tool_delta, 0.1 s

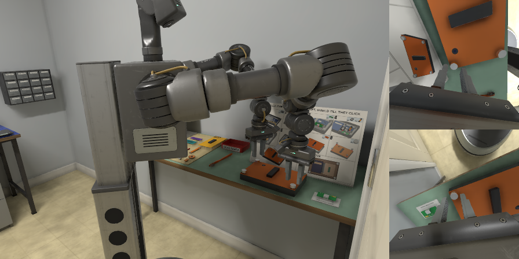R 337 432 754, 0 100 0, -66 0 75, 30. L 266 426 972, 0 100 0, -93 0 -36, 30. Base. Camera 1299, -1 30 95, 100 4 0

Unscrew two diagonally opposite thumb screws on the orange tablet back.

R500500500 L499499503500500557500 B500500500
